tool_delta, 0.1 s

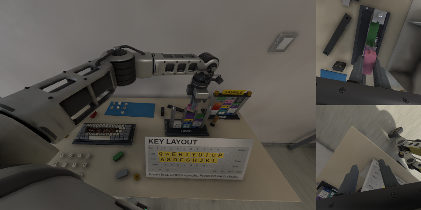R 443 297 41, 0 100 0, -64 0 -77, 44. L 171 367 362, 0 100 -1, -2 -1 -100, 21. Base. Head 19 45. Camera 557, 0 71 71, 100 0 0

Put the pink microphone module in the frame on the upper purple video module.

R500500500 L500500506500500500479 B500500500
